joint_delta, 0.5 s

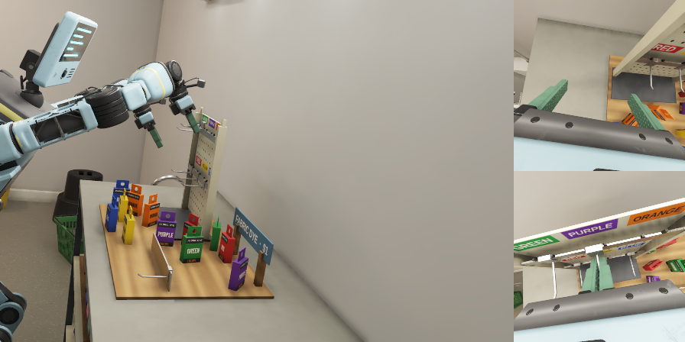R joints 147 1 -84 57 -98 87 50, 648 27 1194, 57 7 -82, 13 -99 0, 3. L joints 143 56 -87 116 -99 87 60, 543 265 1092, 56 0 -83, 1 -100 0, 110. Torso joints 366. Base. Camera 438 -1658 1420, 25 95 -19, 96 -22 17

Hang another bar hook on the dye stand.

R499496499490499498497497 B500500500
